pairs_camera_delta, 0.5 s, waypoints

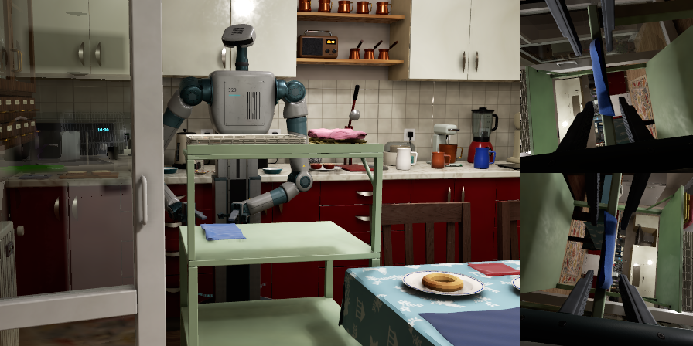R -235 215 2428, 54 17 -83, 2 -98 -19, 48. L -118 222 2450, -12 18 -98, -2 98 19, 48. Base. Camera 1301, 1 -99 -12

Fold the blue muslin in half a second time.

R: position x=+0 y=-24 z=-3 rotation rx=+0.1 ry=+0.0 rz=+0.0 | L: position x=-1 y=-34 z=+0 rotation rx=+0.2 ry=-0.1 rz=-0.1 | base forward=+0 left=+0 turn_left=+0.0
